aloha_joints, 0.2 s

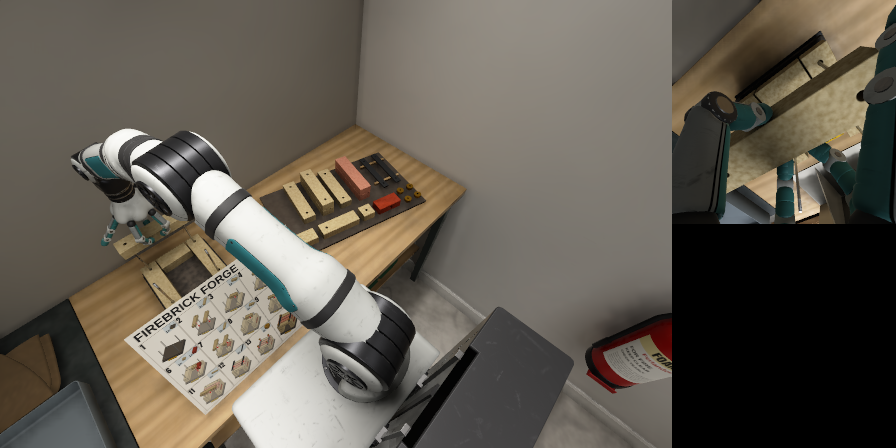R joints -12 54 64 0 62 -167, 731 148 199, 0 0 -100, -100 0 0, 47, tips 0 -31 145, 111 -37 131, 18 27 145, -18 26 146, -111 -37 131. Torso joints 781. Base. Camera -3 135 899, 43 -43 -79, -70 -71 0
[-0.217, 0.938, 1.115, -0.002, 1.087, -2.922, 0.30, 0.000, -0.031, 0.145, 0.111, -0.037, 0.131, 0.018, 0.027, 0.145, -0.018, 0.026, 0.146, -0.111, -0.037, 0.131, 0.781, 0.000, 0.000, 0.000]

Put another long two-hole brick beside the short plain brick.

[-0.217, 0.975, 1.113, -0.002, 1.052, -2.921, 0.20, 0.000, -0.001, 0.128, 0.113, -0.038, 0.128, 0.005, 0.002, 0.131, -0.004, 0.001, 0.131, -0.111, -0.037, 0.131, 0.781, 0.000, 0.000, 0.000]
